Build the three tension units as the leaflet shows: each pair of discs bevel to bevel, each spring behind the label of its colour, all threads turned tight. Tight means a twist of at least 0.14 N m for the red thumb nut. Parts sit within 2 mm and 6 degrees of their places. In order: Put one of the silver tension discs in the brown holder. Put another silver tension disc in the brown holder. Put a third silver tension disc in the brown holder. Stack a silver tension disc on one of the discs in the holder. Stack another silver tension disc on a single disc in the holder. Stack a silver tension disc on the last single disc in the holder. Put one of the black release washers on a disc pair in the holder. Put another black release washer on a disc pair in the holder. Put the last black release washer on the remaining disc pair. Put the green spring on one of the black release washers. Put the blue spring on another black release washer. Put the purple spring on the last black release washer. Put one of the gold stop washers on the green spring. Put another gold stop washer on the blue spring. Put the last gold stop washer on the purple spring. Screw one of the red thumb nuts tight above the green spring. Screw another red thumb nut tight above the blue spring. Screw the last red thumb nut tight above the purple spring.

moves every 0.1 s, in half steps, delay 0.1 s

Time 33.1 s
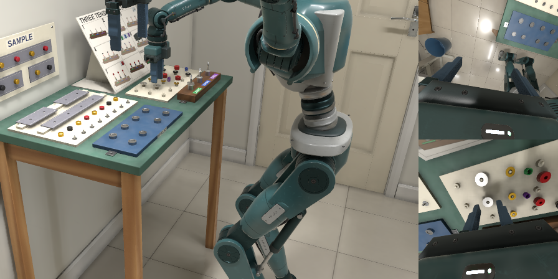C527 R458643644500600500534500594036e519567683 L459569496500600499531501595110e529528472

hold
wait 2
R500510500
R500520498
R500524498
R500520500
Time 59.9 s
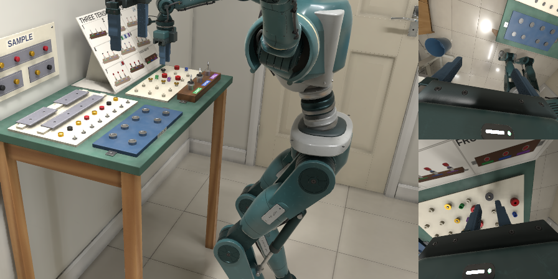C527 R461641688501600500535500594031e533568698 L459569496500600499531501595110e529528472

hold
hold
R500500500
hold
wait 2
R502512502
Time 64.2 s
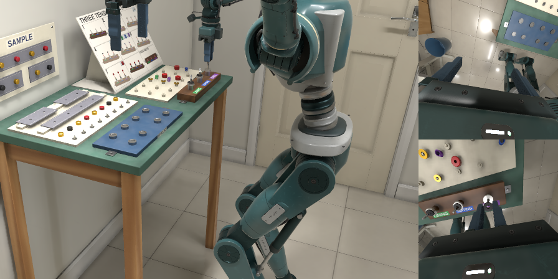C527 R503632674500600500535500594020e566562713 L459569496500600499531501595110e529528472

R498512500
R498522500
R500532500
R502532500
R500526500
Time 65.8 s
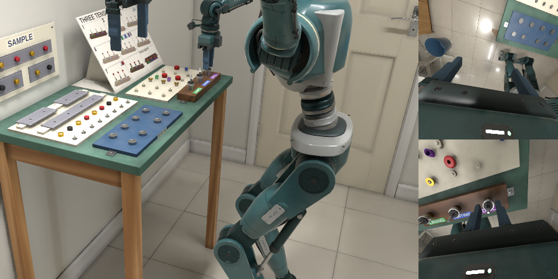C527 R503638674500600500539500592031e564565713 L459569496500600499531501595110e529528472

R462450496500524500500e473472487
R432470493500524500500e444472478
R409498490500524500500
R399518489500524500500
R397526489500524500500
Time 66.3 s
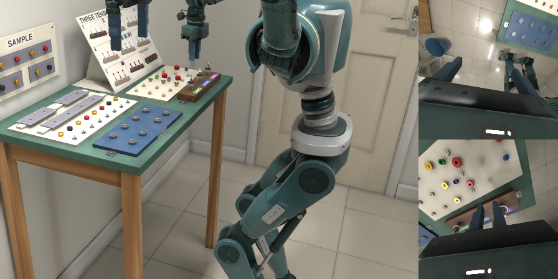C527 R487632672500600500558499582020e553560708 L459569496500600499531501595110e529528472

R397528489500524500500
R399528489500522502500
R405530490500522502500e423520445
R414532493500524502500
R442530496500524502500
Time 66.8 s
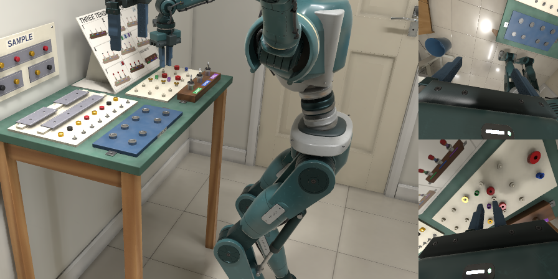C527 R461639670501600500574499567020e531564696 L459569496499600499531501595110e529528472

R470528497500522502500
R490518501500514502500
hold
hold
hold
hold
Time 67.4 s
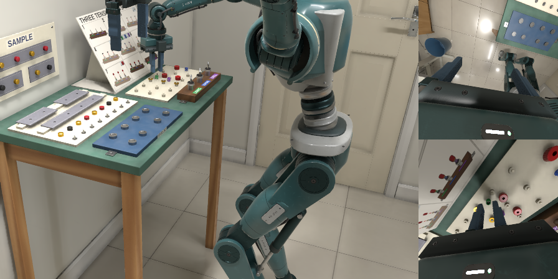C527 R455644669500600500582500557020e524568690 L459569496500600499531501595110e529528472

R500514500502500500500
R500528502502502498500
R502532502
R500524502
R500514500
R500508500
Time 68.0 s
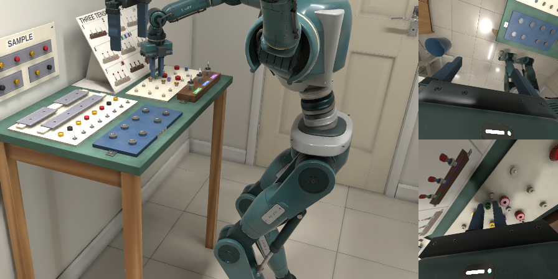C527 R456649669501600501583499556020e523571689 L459569496500600499531501595110e529528472

hold
hold
R500498500500500502489
hold
R500500500500500500500
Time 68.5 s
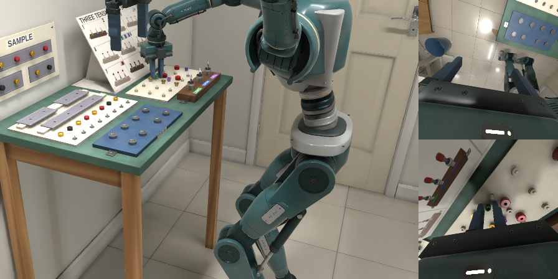C527 R456650669500600501583500556015e523571689 L459569496500600499531501595110e529528472

hold
hold
R500500500
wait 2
R500488500
R502472498500498500500
R509448491500488500500
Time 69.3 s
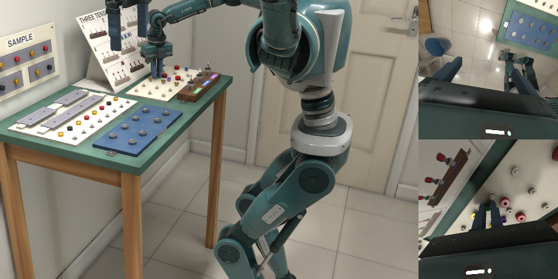C527 R456649669500600501583499556012e523571690 L459569496500600499531501595110e529528472

R520434478500478500500
R539440456500474500500
R559460438500472500500e525462515
R570472427500472500500e525464513
R572476425500472498500e519470508
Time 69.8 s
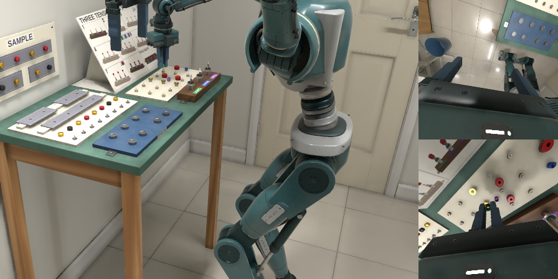C527 R463636661500600501571500571012e528562693 L459569496500600499531501595110e529528472

R571476425498472498500e514474504
R571478425498472498500
R568484429500474498500
R561492434500474498500
R543500452498472500500
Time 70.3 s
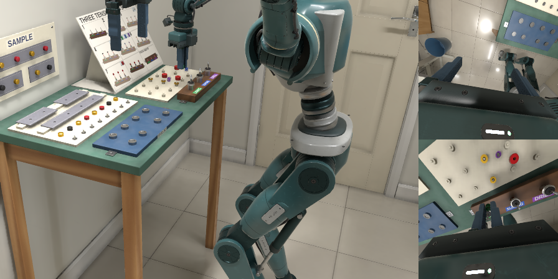C527 R482630641500600501551499586012e532555693 L459569496500600499531501595110e529528472

R527506471498474500500
R511506487498484500500
R504504496500494498500
R500502500
hold
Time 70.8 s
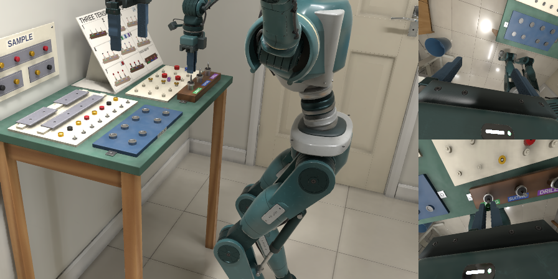C527 R489631634500600500535500594012e531555693 L459569496500600499531501595110e529528472

hold
hold
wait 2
R498504500
R498508500
R500512500
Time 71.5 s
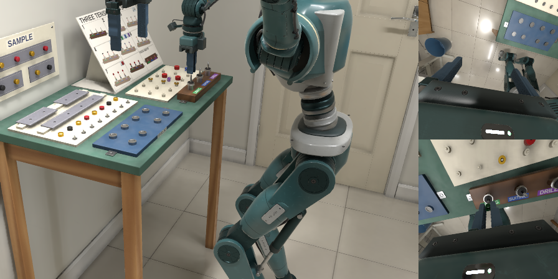C527 R489631634500600501535499594012e530555692 L459569496500600499531501595110e529528472

R500520500
R500528500
R500528500
R500522500
R500512500e498498498
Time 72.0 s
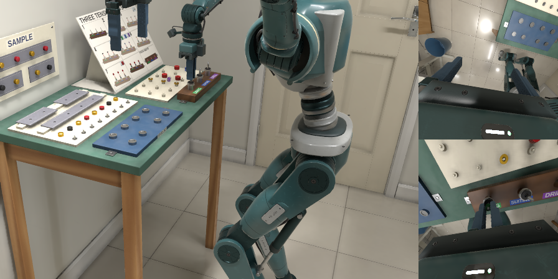C527 R489637634500600501535499594012e529558692 L459569496500600499531501595110e529528472

R500504500
hold
hold
R500500500500500500510
hold
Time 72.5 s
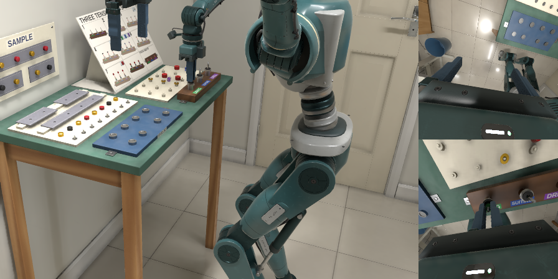C527 R489638634500600501535499594012e529558692 L459569496500600499531501595110e529528472

hold
hold
R500498500
R500486500
R500474504
R497464526
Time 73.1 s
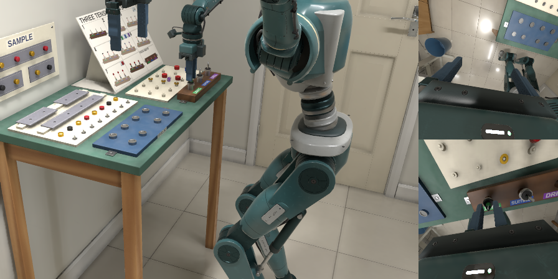C527 R489635635500600501535499594022e530557692 L459569496500600499531501595110e529528472

R494462554
R491476584
R491494600
R491508606e552514540
R491516606500498500500e549512533
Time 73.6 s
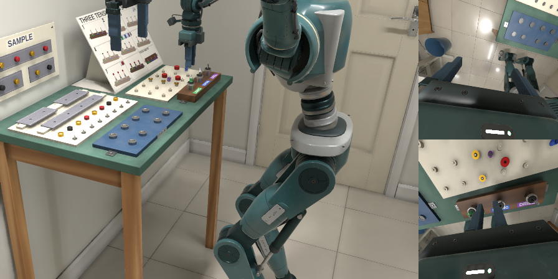C527 R487631653500600500535500594022e539557700 L459569496500600499531501595110e529528472

R489520605
R489522605
R489524605
R489526603
R491528598
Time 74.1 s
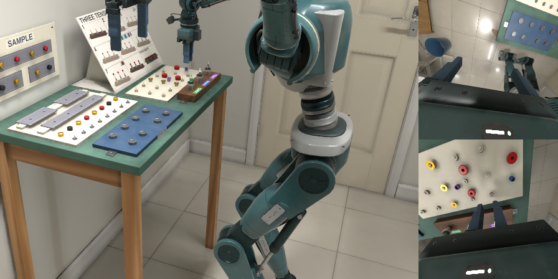C527 R484636681501600500534500594022e550562708 L459569496500600499531501595110e529528472

R491528585
R494528558
R497526530
R499516510
hold
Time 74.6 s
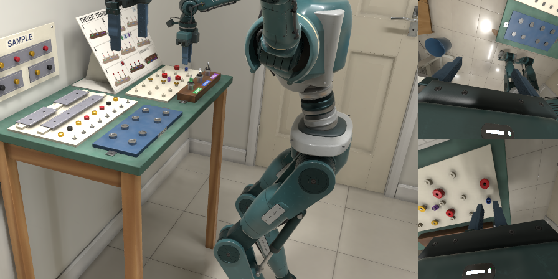C527 R482643697501600500534500594022e553568710 L459569496500600499531501595110e529528472

hold
hold
hold
R500514500
R500526500e494500497
R500530500e492502497
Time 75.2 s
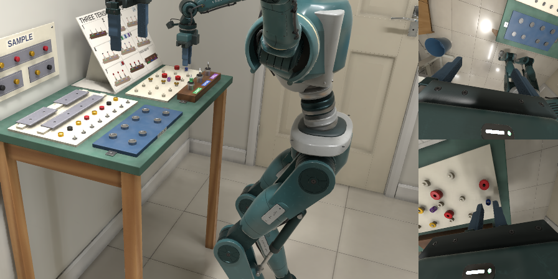C527 R483645697501600500534500594022e553568710 L459569496500600499531501595110e529528472

R498524500
R500516500
R500508500
hold
hold
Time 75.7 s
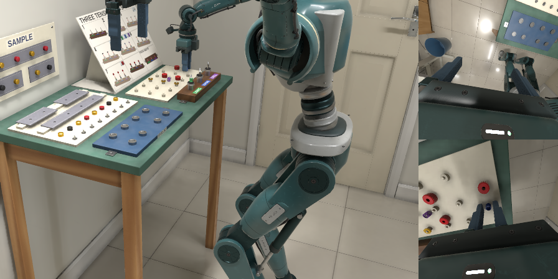C527 R482650697501600500534500594022e551569709 L459569496500600499531501595110e529528472

R500500500500500500488
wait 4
R500500500500500500497
hold
hold
R500488500
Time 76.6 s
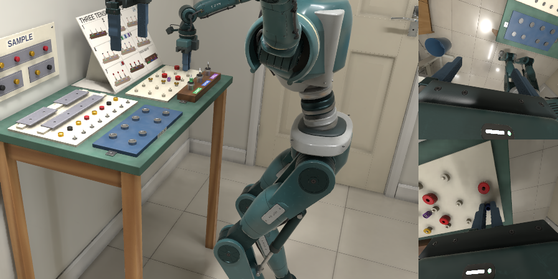C527 R482650697500600500534500594012e551569709 L459569496500600499531501595110e529528472

R502472498
R503450490
R506436479
R513440451
R524456424
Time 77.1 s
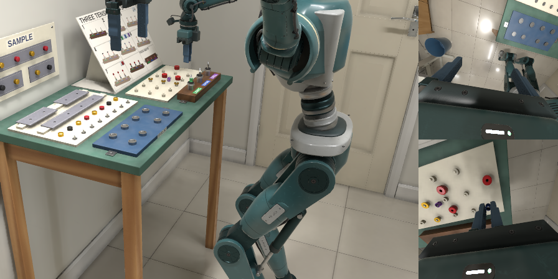C527 R483639693500600500535500594012e553566710 L459569496500600499531501595110e529528472

R530466411
R530470409e497476494
R528474409500500500500e487474489
R528480407e479478486
R528488410e479484488
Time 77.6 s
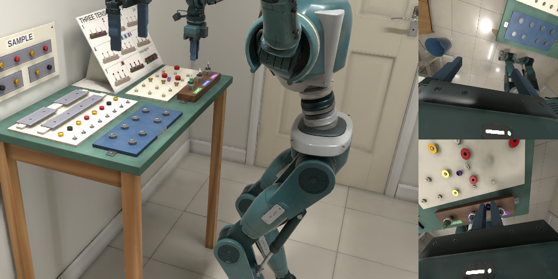C527 R491630670500600501534499594012e553560708 L459569496500600499531501595110e529528472

R527496420e475486485
R518504444
R512508465
R506506485
hold
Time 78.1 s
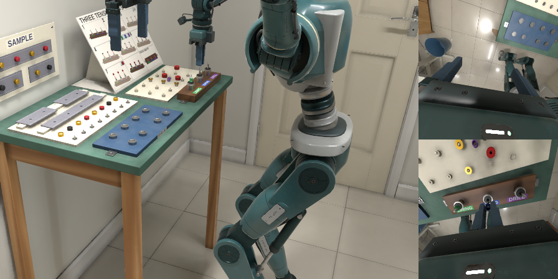C527 R496630654500600501534499594012e548557705 L459569496500600499531501595110e529528472

hold
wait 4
R500504500
R500506500
R500510500
R500512500
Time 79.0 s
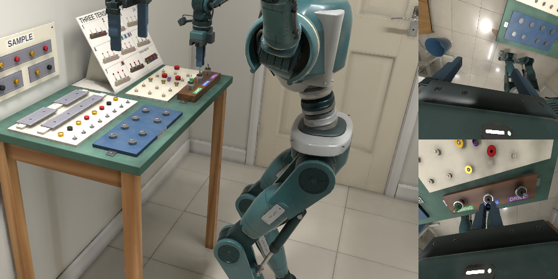C527 R496631654500600500534500594012e547558705 L459569496500600499531501595110e529528472

R500520500
R500528500
R500528500
R500522500
hold
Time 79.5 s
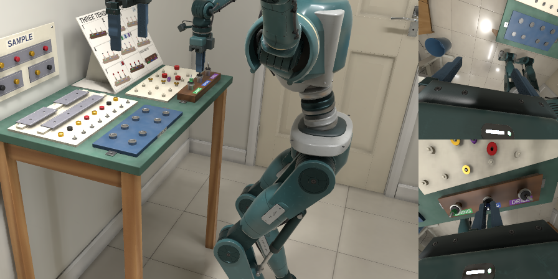C527 R496637654500600501534499594012e546560705 L459569496500600499531501595110e529528472

R500504500
hold
R500500500
R500500500500500500510
hold
hold
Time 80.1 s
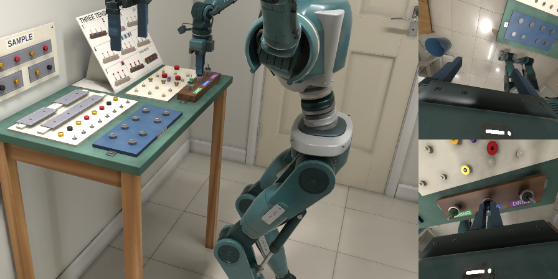C527 R496638654500600500534500594015e546561705 L459569496500600499531501595110e529528472

hold
R500496500500504500500
R500484500500522500500
R494470501500540500500
R471466511500550500500e495480491
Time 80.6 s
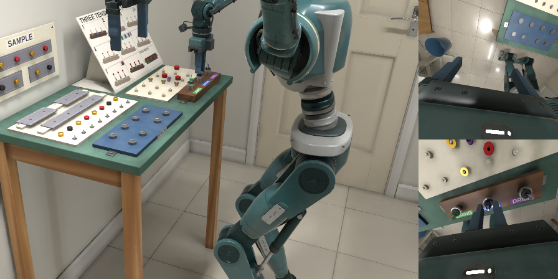C527 R496636654500600501544500590022e546560705 L459569496500600499531501595110e529528472

R441470522500552500500e480482484
R418498529500552500500e462498478
R406526534500552500500e449516472
R406546534500552500500e445526470
R416548531500552500500
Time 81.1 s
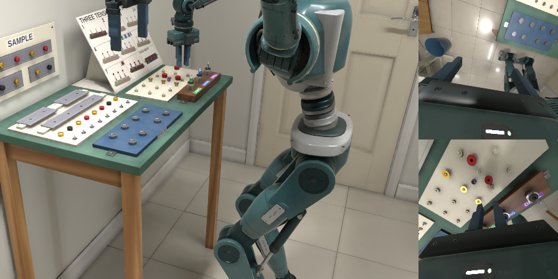C527 R478635661501600500580499559022e539559701 L459569496499600499531501595110e529528472

R443544522500552502500
R471536511500548502500
R490520503500530502500
hold
R500500500502502500500
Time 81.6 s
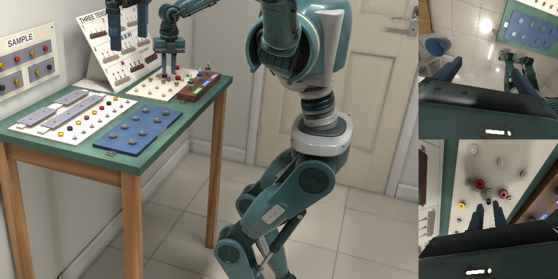C527 R467643665500600500597500526022e531564696 L459569496500600499531501595110e529528472

hold
hold
hold
R502514500
R502528500
R502532500
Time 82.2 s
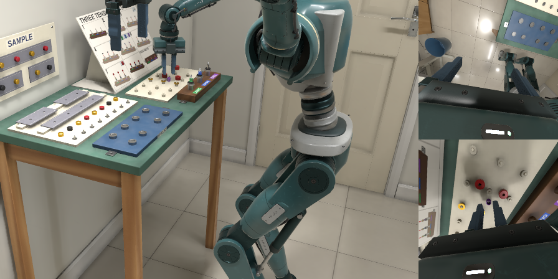C527 R467644665500600501597500525022e530565695 L459569496500600499531501595110e529528472

R500524500
R500514500
hold
hold
R500500500500500500488
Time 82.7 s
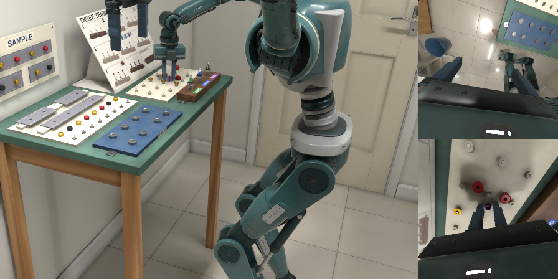C527 R467650665500600501597500525022e530567695 L459569496500600499531501595110e529528472

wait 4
R500500500500500500497
hold
hold
R500488500
R502472502500498500500
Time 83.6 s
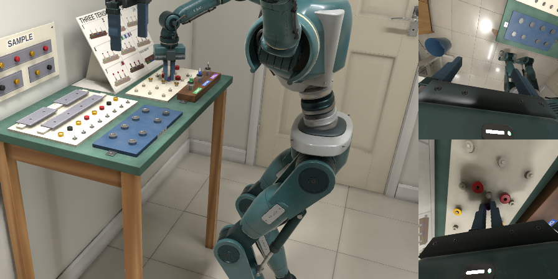C527 R467650665500600501597500525011e530567695 L459569496500600499531501595110e529528472

R514448504500480500500
R529432507500458500500
R557436514500448498500e555464532
R582452521500448498500e574470542
R596464525500448498500
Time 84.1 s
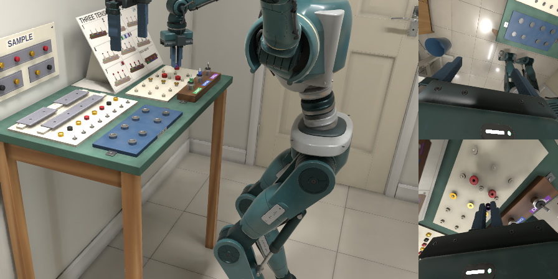C527 R476636667500600501585499552011e537561700 L459569496500600499531501595110e529528472

R598468527500448500500
R594478524500448500500
R586490521500448498500
R565502517500448498500
R539508510500452498500
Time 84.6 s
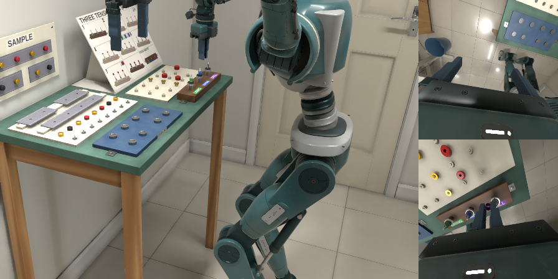C527 R500630673500600501551499586011e560560711 L459569496500600499531501595110e529528472

R517506506500470498500
R504502502500488498500
Re496492498
hold
R500500500
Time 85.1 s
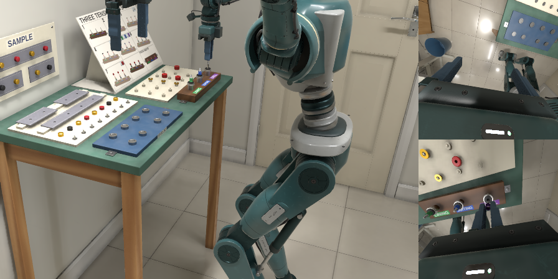C527 R503631674501600501534499594011e565562713 L459569496500600499531501595110e529528472

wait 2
R500502500
R500504498
R500508498
R500512500
R500522500
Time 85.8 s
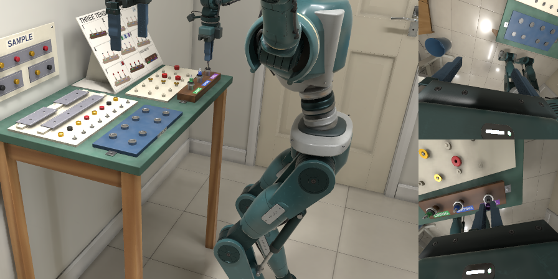C527 R503632674501600501535499594011e565562713 L459569496500600499531501595110e529528472

R500528500
R500528500
R500522500
R500512500
hold
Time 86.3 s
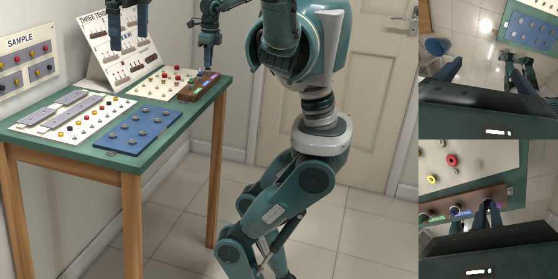C527 R503638674501600501535499594011e564564713 L459569496500600499531501595110e529528472

hold
R500500500500500500511
hold
hold
hold
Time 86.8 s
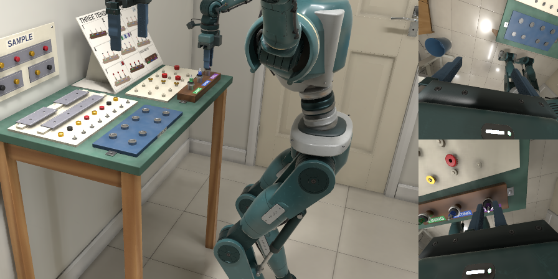C527 R503638674501600501535499594022e564564713 L459569496500600499531501595110e529528472

R500498500
R500488500
R498476498500500500506
R483464486
R463460472
R440476457e433472473
